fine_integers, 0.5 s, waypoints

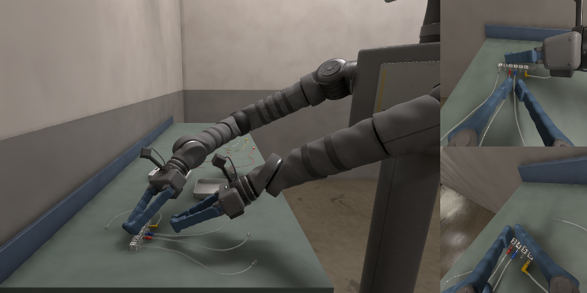R 723 -354 886, 82 24 -51, 9 -95 -30, 5. L 637 -295 889, 68 -56 -47, -67 -73 -11, 6. Camera 915 169 1215, -64 -73 -25, -75 66 0
72313,-35447,88569,-24917,941,-13433,505,63673,-29499,88943,22718,-9692,14277,602

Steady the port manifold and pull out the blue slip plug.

71889,-33884,87369,-24919,952,-13468,753,63735,-29511,88913,22707,-9698,14277,801
